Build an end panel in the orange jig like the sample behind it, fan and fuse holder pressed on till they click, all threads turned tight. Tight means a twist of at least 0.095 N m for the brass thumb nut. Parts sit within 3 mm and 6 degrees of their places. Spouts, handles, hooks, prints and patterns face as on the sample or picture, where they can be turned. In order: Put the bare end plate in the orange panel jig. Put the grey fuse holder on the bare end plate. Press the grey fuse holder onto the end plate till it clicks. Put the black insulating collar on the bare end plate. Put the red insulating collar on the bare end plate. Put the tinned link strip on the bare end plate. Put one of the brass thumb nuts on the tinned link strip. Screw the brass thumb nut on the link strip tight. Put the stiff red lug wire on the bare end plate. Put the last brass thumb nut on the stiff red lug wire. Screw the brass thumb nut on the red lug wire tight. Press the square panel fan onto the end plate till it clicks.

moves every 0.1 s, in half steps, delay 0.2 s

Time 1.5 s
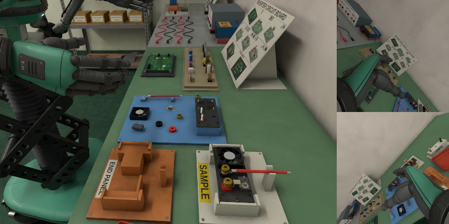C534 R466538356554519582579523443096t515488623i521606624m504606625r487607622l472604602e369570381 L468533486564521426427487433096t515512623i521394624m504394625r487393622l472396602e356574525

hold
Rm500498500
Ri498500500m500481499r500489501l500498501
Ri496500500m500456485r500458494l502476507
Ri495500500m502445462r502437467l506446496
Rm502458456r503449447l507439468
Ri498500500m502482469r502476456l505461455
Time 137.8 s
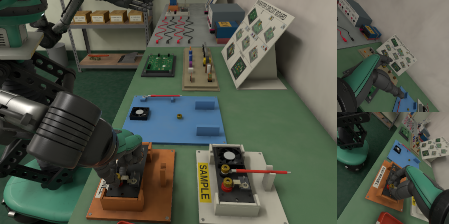C534 R471587326501600500506500600006t512537624i524556625m506559625r490543556l478542551e399520333 L468533486564521426427487433096t515512623i521394624m504394625r487393622l472396602e355574525

R502498501500424500500t504504499i499499500r500499502l500499502
R499496497499424502500t503503500m500499500r500499503l501499503e604400530
R500496496500430500500t501504499m500501500r500499503l501499503 Le500500500
R499504502502454501500t500503499i500498499r500499503e552470528
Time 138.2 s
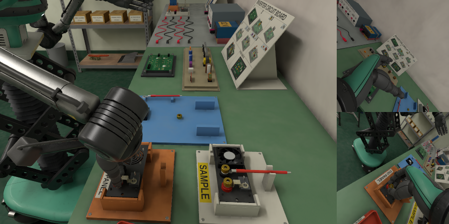C534 R471587326501600501456500590008t516535624i523558626m506558625r490542558l478541553e418504336 L468533486564521426427487433096t515512623i521394624m504394625r487393622l472396602e356575525

Rt499502499r500499503l500499502
R496502499500498500500m501500500l500499502
Rt498502500r500500502
hold
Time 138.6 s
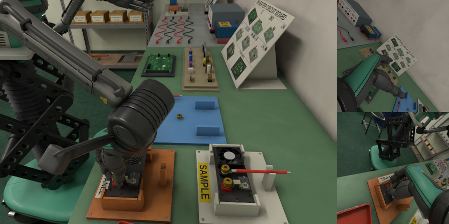C534 R471587326500600501439499579009t517535624i524559626m506558625r490541562l478540556e424500339 L468534486564521426427487433096t515512623i521394624m504394625r487393622l472396602e356574525

Rt497504499r500500501l501500501
Rt498512496i499493498m500497499l501500500
Rt499521492i498489497m499493497r500500498l500501498
Rt500526489i497486495m499490495r500500497l500500498
Rl500500498
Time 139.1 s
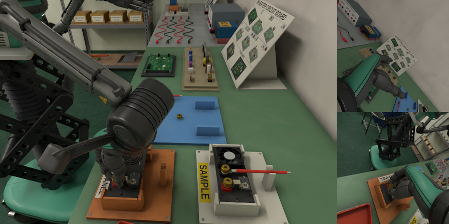C534 R471587326500600501439499579008t517536624i524559625m506558625r490541563l479539557e424500339 L468534486564521426427487433096t515512623i521394624m504394625r487393622l472396602e356574525

Rt499524490i497486494m500491496r500500497l501501498
Rl501501498
Rr500501497l500501498
hold
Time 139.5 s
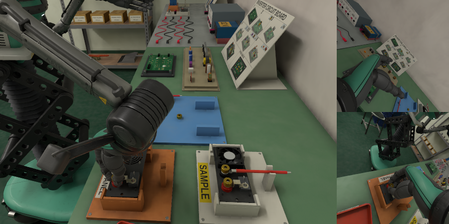C534 R471587326500600501439499579005t517537624i524558625m506557624r490541559l479540554e424500339 L468534486564521426427487433096t515512623i521394624m504394625r487393622l472396602e356574525

hold
Rt498523490r500501498l500501498
R498498499
R498496499
hold
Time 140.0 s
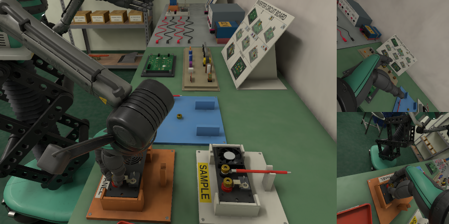C534 R471587326500600501439499579005t517537624i524558625m506557624r490542556l478542551e424500339 L468534486564521426427487433096t515512623i521394624m504394625r487393622l472396602e356574525

hold
hold
R500500500500514500500t497523490r499501500
R500500500500528500500
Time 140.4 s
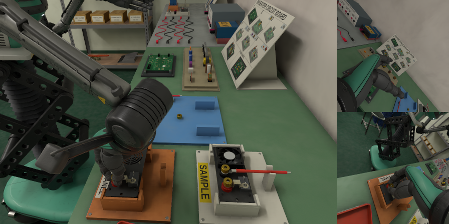C534 R471587326500600501439499579005t517537624i524558625m506557624r490542556l478542551e424500339 L468534486564521426427487433096t515512623i521394624m504394625r487393622l472396602e356574525

R498500499500536500500
R498498499500538500500
R497500501500538500500
R499500502500538500500
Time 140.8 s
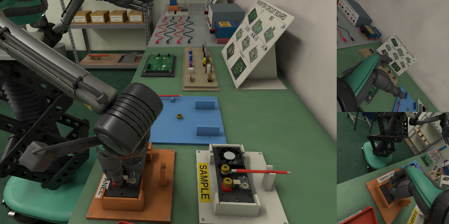C534 R471587326500600501455499590005t514538624i524557625m506558625r490543556l478542551e420502337 L468534486564521426427487433096t515512623i521394624m504394625r487393622l472396602e356574525

R499500502500538500500t501520492i498490496m500490496
R500498500500538500500t503522491i498490496m500489495
R499498502500536500500t504523490i498490496
R500498500498536499500t504520492i498492497m499489495e461520496
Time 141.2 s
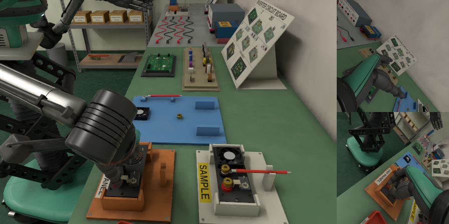C534 R471587326500600501484499599005t511538624i524556625m507559625r490543556l478542551e406516334 L468534486564521426427487433096t515512623i521394624m504394625r487393622l472396602e356574525

R500498500500538500500t505516494i498494498m499491496
R500500500500536500500t506516494
R500500500500524500500t507516494m499490495
Rt508517494m498489495
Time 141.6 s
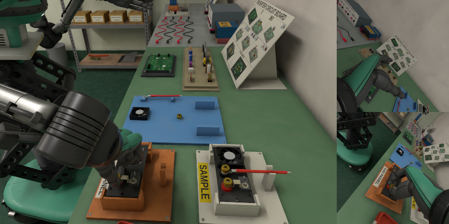C534 R471587326500600501507499600005t509538623i524555624m507560625r490543556l478542551e400520333 L468533486564521426427487433096t515512623i521394624m504394625r487393622l472396602e356574525

Rt509520492i498493497m498487494
Rt510522491i498492497m499486494
Rt511523491
Ri498492497
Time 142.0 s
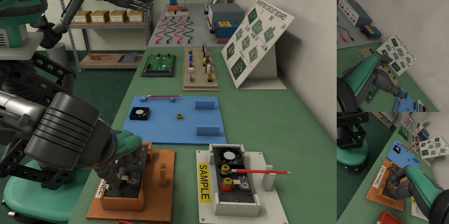C534 R470587326500600501514499599004t509538623i524554624m506560625r490543556l478542551e397522333 L468534486564521426427487433096t515512623i521394624m504394625r487393622l472396602e356574525

R502498501t511523490m498485493
hold
R501500503
Rt512523490i497491496
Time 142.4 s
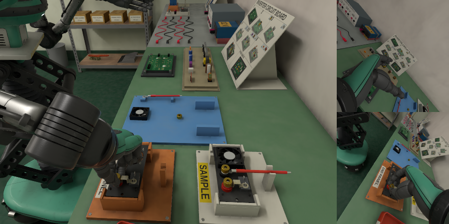C534 R471587326500600501514499599004t510538623i524555625m506559625r490543556l478542551e397521333 L468534486564521426427487433096t515512623i521394624m504394625r487393622l472396602e356574525

hold
hold
Rt511518494i498494498m500490496
R502498501500496500500t511513496i499496499m500493497
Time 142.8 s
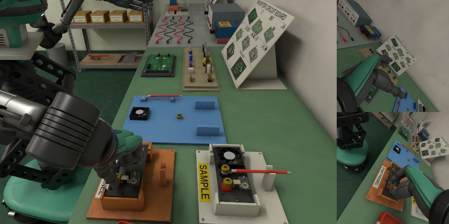C534 R471587326500600501514499599005t511538624i524555625m506559625r490543556l478542551e397521333 L468533486564521426427487433096t515512623i521394624m504394625r487393622l472396602e356574525

R502498501500470500500t509510497i499498499m500494498
R502500501500444500500t507508498i499498499m499495498
R502500501500428500500t505506498i499498499m500496498r500500501l500500501e579438506
R502498501500424500500t503505498i499498499m500498499r500499502l501499502e595406514
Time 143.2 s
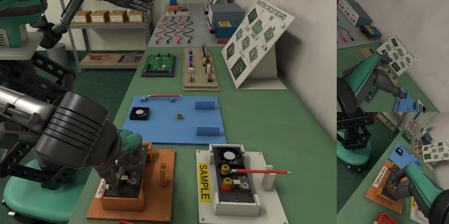C534 R471587326500600501494499600007t515536624i524557625m506558625r490543556l478542551e403518333 L468533486564521426427487433096t515512623i521394624m504394625r487393622l472396602e356574525

R499496497498424499500t502504499r500499503l501499503
R501496498500430500500t500504499i500498499r500499503l501499503
R499500502500454500500t499503499m500500501r500499503
Rt498503499r500499503l500499502
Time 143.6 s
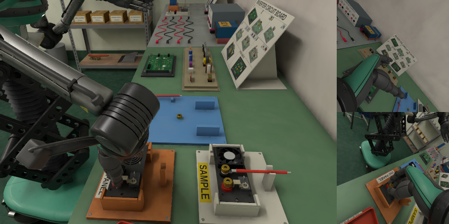C534 R471587326500600501446499584008t518535624i524560626m506558625r490542559l478541553e421502338 L469534486564521426427487433096t515512623i521394624m504394625r487393622l472396602e356575525

R498500499500496500500l500499502
Rt497503500r500500502
Ri499497500r500500502l501500502
Rt497505498i499496499m500500499
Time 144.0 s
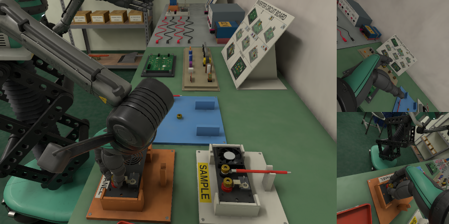C534 R471587326500600501439499579009t518535625i524559625m506557625r490541562l478540556e424500339 L468533486564521426427487433096t515512623i521394624m504394625r487393622l472396602e356575525

Rt497513496i498493498m500497498l501500500
Rt498521492i498488496m500493496r500500498l500500498
Rt499526489i497486495m500490495r500500497
Rl501500498
Rt498521491i497488495m500491496r500500497l501501498
Rt497516494i498490496m500493497l501501498
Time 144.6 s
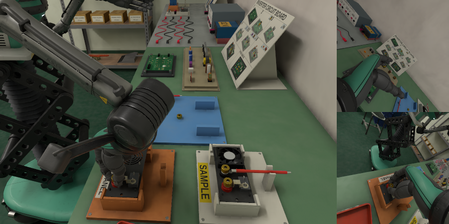C534 R471587326500600501439499579006t517537624i524558626m506557625r490541561l478540555e424501339 L468534486564521426427487433096t515512623i521394624m504394625r487393622l472396602e356575525

Rr500501497l500500498
Rr500501497l500500498
Rt497518493l500501498
Rt497521491i497489496m499491496r500501498
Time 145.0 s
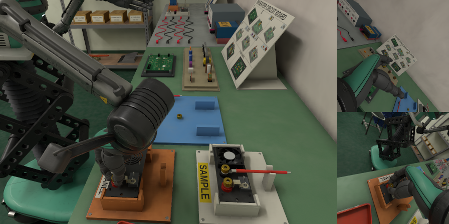C534 R471587326500600501439499579006t517537624i525558625m506557625r490541558l479540553e424501339 L468534486564521426427487433096t515512623i521394624m504394625r487393622l472396602e356575525

R498498499t498523490i497488495m499490495l500501499
Rt498524489i497487495
Rm500490495
Ri496486495
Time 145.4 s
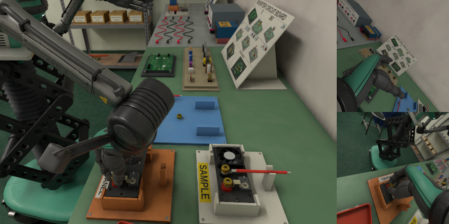C534 R471587326500600501439499579005t517537624i524558625m505557625r490542556l478541551e424501339 L468534486564521426427487433096t515512623i521394624m504394625r487393622l472396602e356575525

R500498500
hold
R500498500500508500500t497522490i497484494
R500500500500522500500t495515494i498487495m501494498
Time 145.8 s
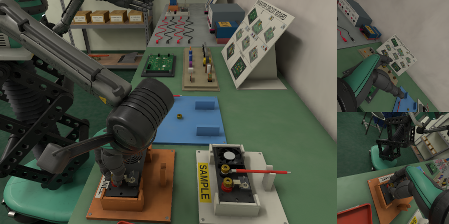C534 R471587326500600501439499579005t517538624i524559626m505556624r490543556l478542551e424501339 L468534486564521426427487433096t515512623i521394624m504394625r487393622l472396602e356575525

R498500499500534500500t500516494i498489496m500493497
R498500499500538500500t501519493i497489496m500492496
R497498501501538498500t502522491i496488495m500490495e444548477
R499500502500536500500t502517494i497490497m500492497
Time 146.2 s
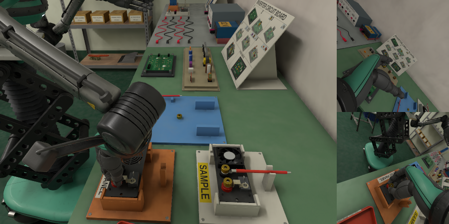C534 R471587326500600501453499588005t515537624i525558626m506557625r490543556l478542551e421502337 L468534486564521426427487433096t515512623i521394624m504394625r487393622l472396602e356575525

R499500502500538500500
R500500500500538500500m500492496
R500498500500538500500t502519493m500492496
R500498500498538499500t503518494i498492497
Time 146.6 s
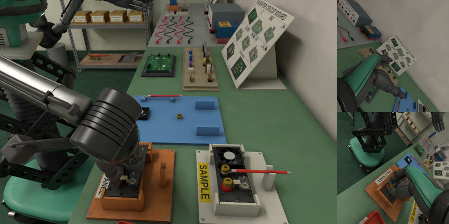C534 R471587326500600501481499598005t514537624i524557626m506558625r490543556l478542551e408514334 L468534486564521426427487433096t515512623i521394624m504394625r487393622l472396602e355574525

R500500500498538499500
R500500500500538500500t506518493i498493497m499490495
R500498500500530500500
Rt508520492i498493497m499488494
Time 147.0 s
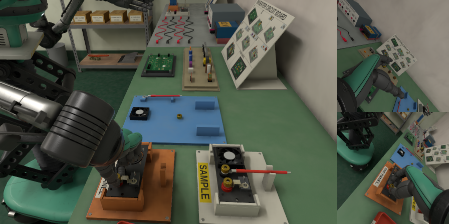C534 R471587326500600500507500600005t512537624i524556625m506559625r490543556l478542551e399520333 L468534486564521426427487433096t515512623i521394624m504394625r487393622l472396602e355574525

Rt509522491i498492497m500486494
Rt510525490m500485493
Rt510525489i498492496
Ri498491496
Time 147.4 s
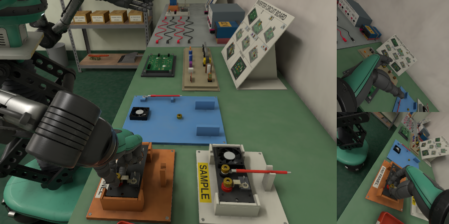C534 R471587326500600500514500599005t511538624i524555625m507559626r490543556l478542551e397522333 L468534486564521426427487433096t515512623i521394624m504394625r487393622l472396602e355574525

Rt510524489m498485492
hold
R502500501
hold
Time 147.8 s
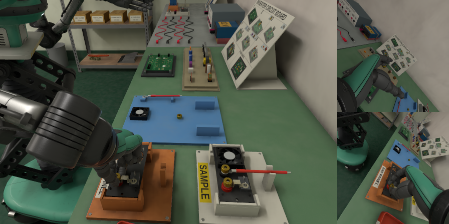C534 R471587326500600500514500599004t512538624i524555625m506559625r490543556l478542551e397522333 L468534486564521426427487433096t515512623i521394624m504394625r487393622l472396602e355574525

Rt511524490
hold
Rt511521491i498493497m501488494
Rt511516495i498496499m501490496
R500500500500496500500t509512496i498498499m500492496
R499500502500472500500t507509498i498499500m499493498
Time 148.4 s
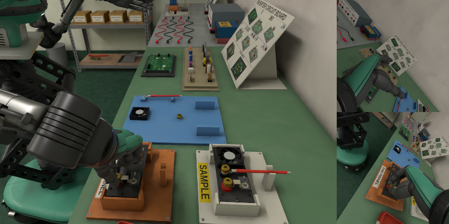C534 R471587326500600500513500599004t512538624i525555625m506559625r490543556l478542551e398521333 L468534486564521426427487433096t515512623i521394624m504394625r487393622l472396602e355574525

R501498503500444500500t506506498i499499500m500494498
R503498503500428500500t505505499m500496499r500500501l500500501e580438504
R502498501500424500500t503505499i500499500m500498499r500500502l501499502
R501498498500424500500t501504499m500499499r500499503l501499503e606398531
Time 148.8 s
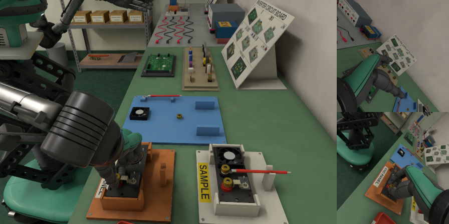C534 R471587326500600500488500599007t515536624i524558626m506557625r490543556l478542551e407515334 L468533486564521426427487433096t515512623i521394624m504394625r487393622l472396602e355574525

R501496496500430500500t500504499m501501500r500499504l501499503
R501500503500454500500t499503499l500499503
Rt498503499r500499503
Rt497503499l500499502
